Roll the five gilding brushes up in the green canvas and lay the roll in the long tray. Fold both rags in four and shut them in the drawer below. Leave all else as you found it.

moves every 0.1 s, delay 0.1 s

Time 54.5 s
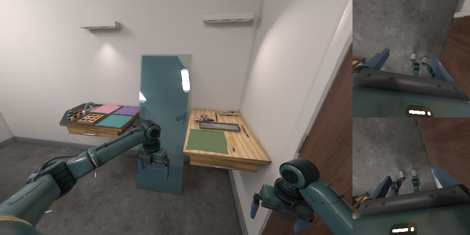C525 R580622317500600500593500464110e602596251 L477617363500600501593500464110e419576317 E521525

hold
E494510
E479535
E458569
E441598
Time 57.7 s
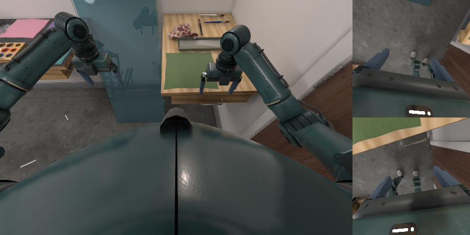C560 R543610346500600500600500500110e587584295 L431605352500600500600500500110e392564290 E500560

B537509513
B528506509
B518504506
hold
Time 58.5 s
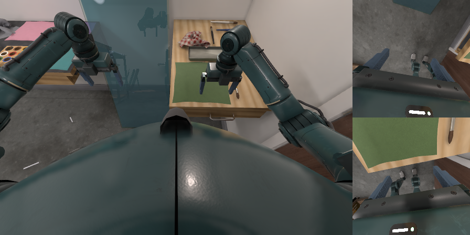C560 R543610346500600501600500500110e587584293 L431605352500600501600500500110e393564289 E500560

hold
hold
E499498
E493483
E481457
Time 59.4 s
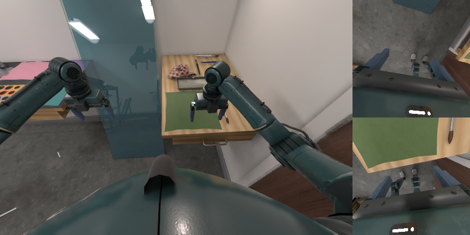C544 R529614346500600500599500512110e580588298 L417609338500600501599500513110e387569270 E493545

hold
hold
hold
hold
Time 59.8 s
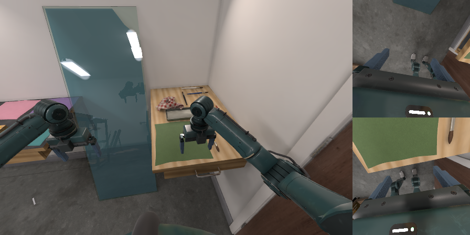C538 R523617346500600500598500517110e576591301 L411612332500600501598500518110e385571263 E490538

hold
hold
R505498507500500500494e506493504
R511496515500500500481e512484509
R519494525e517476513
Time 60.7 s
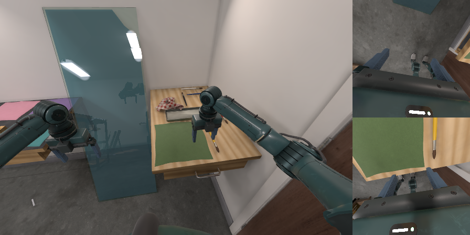C538 R536612362500600500599500517068e585576309 L411612332500600500598500518110e385571263 E490538

R526490535500500500483
R526491535
R525491534500499500489
R521493527
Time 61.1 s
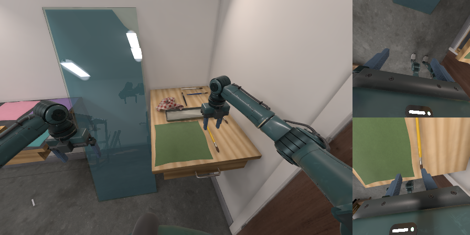C538 R547608377500600500598500518045e582568313 L411612332500600501598500518110e385571263 E490538

R515495519
R508497511
hold
hold
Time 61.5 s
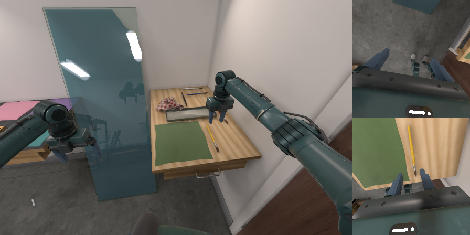C538 R551607382500600500598500518045e581565315 L411612332500600501598500518110e385571263 E490538

hold
R500503500 L500502500
R500509500e501508500 L500508500e500508500
R500517500e501517500 L500517500e500517500
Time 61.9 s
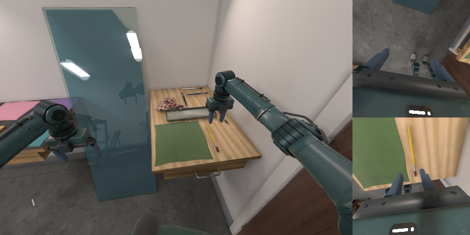C538 R551608383500600500598500518045e581565315 L411612332500600501598500518110e385571263 E490538

R500524500e501524499 L500525500e500524500
R500527500e500525499 L500528500e501525499
R500525500e500523499 L500525500e501523499
R500522500e500521500 L500521500e500521500
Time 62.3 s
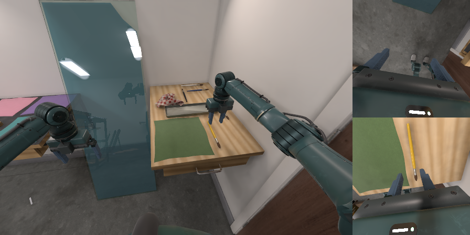C538 R551609382500600500598500518045e581566315 L411614332500600500598500518110e386572263 E490538

R500520500e501521500 L500519501e500520500
R500516500e501520500 L500516500e499519501
R500509500e501513501 L500509500e500513501
hold
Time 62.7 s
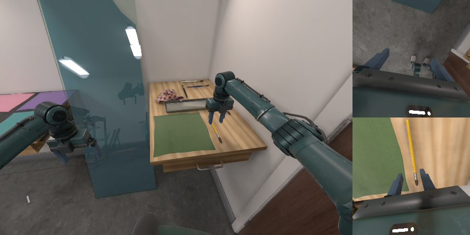C538 R551607382500600500598500518045e581565315 L411612332500600500598500518110e385571263 E490538

hold
hold
hold
R502507503500502500497
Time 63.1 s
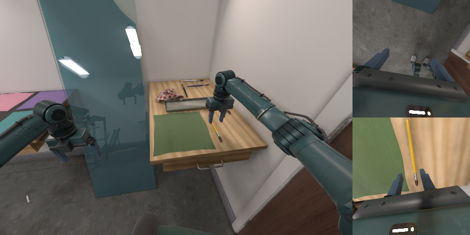C538 R551607382500600500598500518045e581565315 L411612332500600501598500518110e385571263 E490538

R503513506500503500491
R504522508500504500500
R504527508500505500500
R503526506
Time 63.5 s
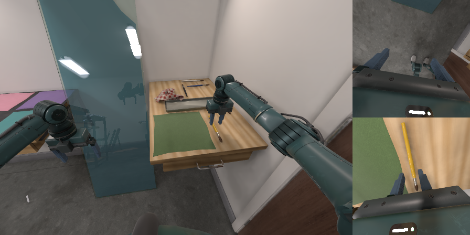C538 R552615385500600500599500512036e578566315 L411612332500600501598500518110e385571263 E490538

R502519503
R500510500
R500504499
hold
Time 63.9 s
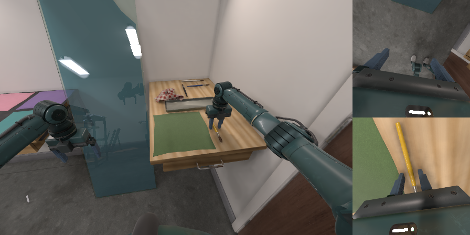C538 R553620386500600500599500511036e577568315 L411612332500600501598500518110e385571263 E490538

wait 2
R500501500
R500502500
R500504500
R500504501
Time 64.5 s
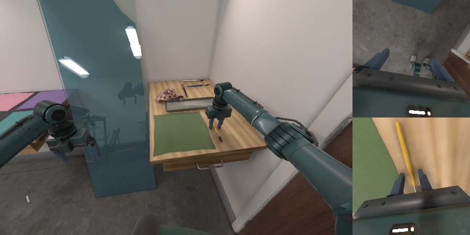C538 R553621386500600500599500511036e577568315 L411612332500600501598500518110e385571263 E490538

R500503501
R500503500
R500500500
hold
hold
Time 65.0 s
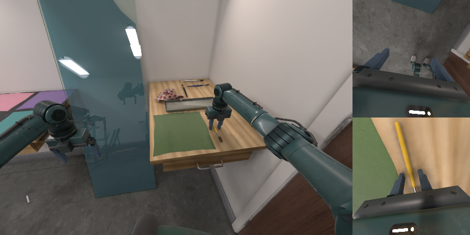C538 R553622386500600500599500511036e576568315 L411612332500600501598500518110e385571263 E490538

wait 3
R500500500500500500497
hold
R500500500500500500497
R500500500500500500497
hold
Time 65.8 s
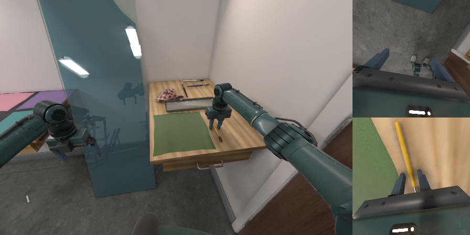C538 R553622386500600500599500511030e576568315 L411612332500600501598500518110e385571263 E490538

R500500500500500500497
hold
R500500500500500500497
hold
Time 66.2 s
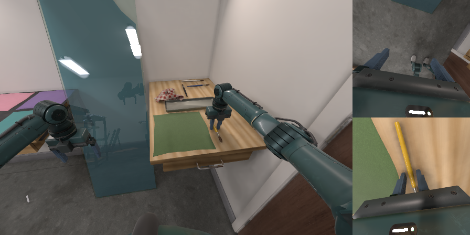C538 R553622386500600500599500511027e576568315 L411612332500600501598500518110e385571263 E490538

R500500500500500500497
hold
R500500500500500500497
hold
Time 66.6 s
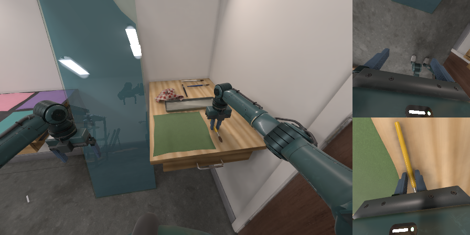C538 R553622386500600500599500511018e576568315 L411612332500600501598500518110e385571263 E490538

R500500500500500500497
hold
R500500500500500500497
hold
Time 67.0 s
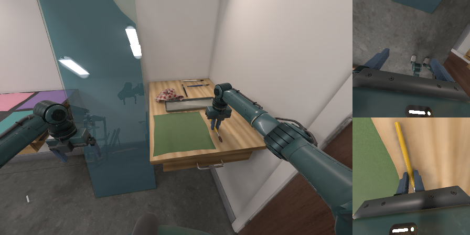C538 R553622386500600500599500511013e576568315 L411612332500600501598500518110e385571263 E490538

R500500500500500500497
hold
R500500500500500500497
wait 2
R499494499500497500500
R497487499501492500500
R494482499501488500500
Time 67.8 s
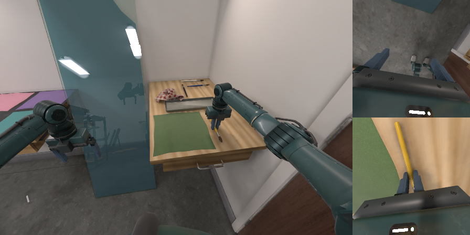C538 R552620386500600500599500514013e577568315 L411612332500600500598500518110e385571263 E490538

R491482499500485500500
R487487498499483500500
R484494497499482500500
R483497497500482500500
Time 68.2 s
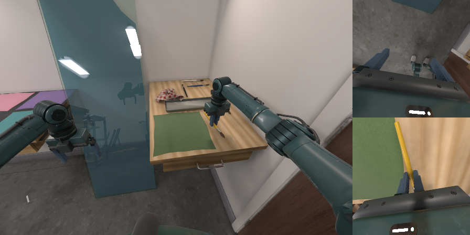C538 R548614385500600500593500536013e576566316 L411612332500600501598500518110e385571263 E490538

R484497497500483500500
R483497497500483501500
R483497497500483501500
R484497497500483500500
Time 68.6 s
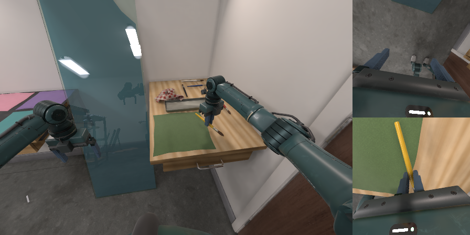C538 R541613384499600500581500558013e573566317 L411612332500600501598500518110e385571263 E490538

R484497497500483500500
R483497497500483500500
R483498497500483500500
R483498497500483500500
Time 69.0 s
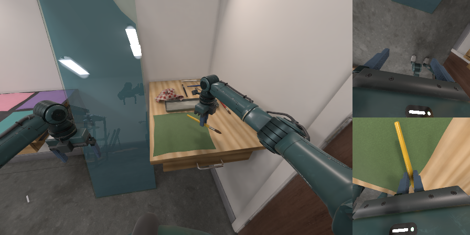C538 R535612383500600500567500575013e571565317 L411612332500600501598500518110e385571263 E490538

R483498497500483500500
R483500497500483500500
R483502497500483500500
R483503497500482500500
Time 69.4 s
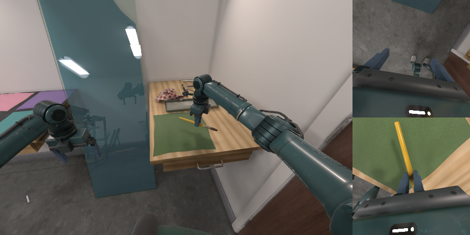C538 R527611381500600500543500590013e566564318 L411612332500600501598500518110e385571263 E490538

R483503497500483500500
R483503497500483500500
R482503497500483501500
R482503498500483501500
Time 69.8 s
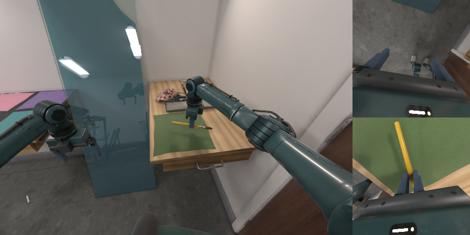C538 R520613380500600500519500598013e562564319 L411612332500600501598500518110e385571263 E490538

R483503498500483500500
R483503497500483500500
R483504497500483500500
R487511498500488500500
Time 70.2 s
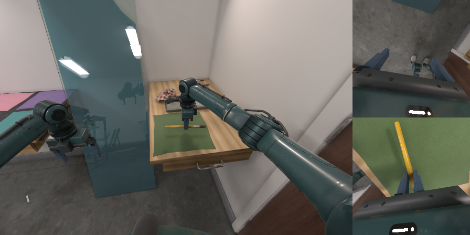C538 R512614379499600500494500600013e557564319 L411612332500600501598500518110e385571263 E490538

R491517499500493500500
R496514499
hold
hold
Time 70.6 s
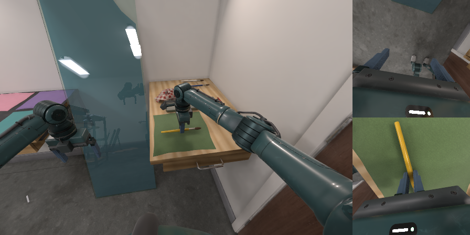C538 R509619378500600500484500599013e554565318 L411612332500600500598500518110e385571263 E490538

R501501500
R501502500
R500503500
R500503500
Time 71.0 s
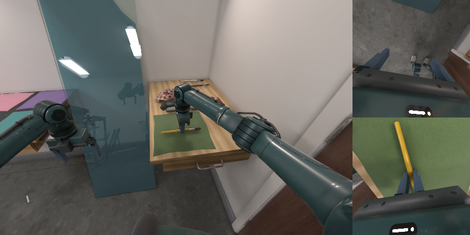C538 R509619378500600500484500599013e554565318 L411612332500600501598500518110e385571263 E490538

R500503500
R500503500
R500504500
R500504500
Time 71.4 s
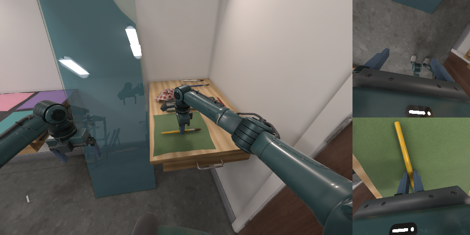C538 R509621378500600500485500599013e554566318 L411612332500600501598500518110e385571263 E490538

R500503500
R500500500
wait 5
R500500500500500500507
hold
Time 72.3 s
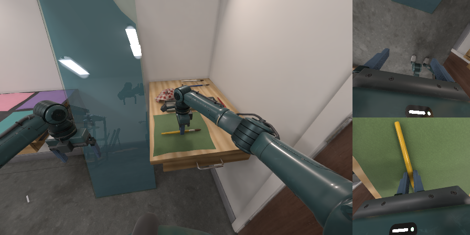C538 R509621378500600500485500599013e554566318 L411612332500600501598500518110e385571263 E490538

hold
hold
hold
hold
R500491501
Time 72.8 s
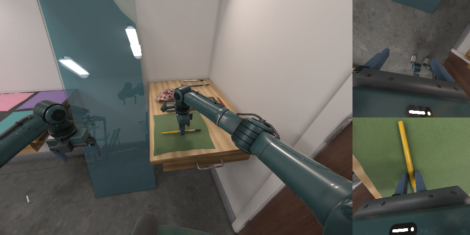C538 R509621378500600500485500599020e554566318 L411612332500600501598500518110e385571263 E490538

R500480501501500500506
R499468500
R500461498500500500513
R500456498
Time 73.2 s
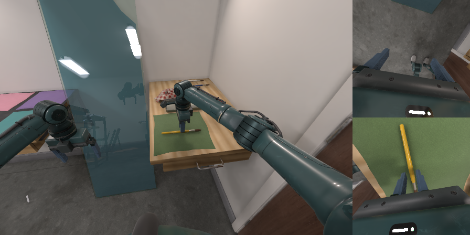C538 R509612378500600501485499599030e556562319 L411612332500600501598500518110e385571263 E490538

R501457498500500499503
R501465498
R500475498
R500486499
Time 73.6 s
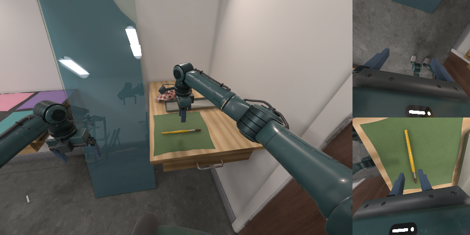C538 R509596377500600501485499599036e556556321 L411612332500600501598500518110e385571263 E490538

hold
hold
hold
R505501492 L500496501500500500493
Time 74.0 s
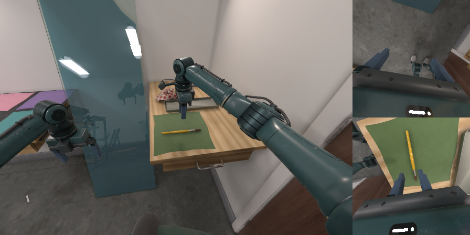C538 R509593377500600501485499599036e556555321 L411612332500600501598500518110e385571263 E490538

R510501483 L499492502500500500478
R517502473e538507496 L499487503
R520502466e548498495 L498484503500500500477
R523502462e551492492 L498483503e498489505
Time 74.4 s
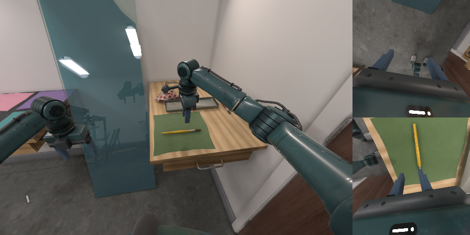C538 R515594367500600501485499599036e570558319 L410607333500600500598500518079e385569264 E490538

R523502461e548489490 L498483503500500500479e496484505
R523503461e543494487 L497482504e497485505
R523503460e538501485 L497482504500500500480e498486505
R522503461e534504483 L498483504e497484505
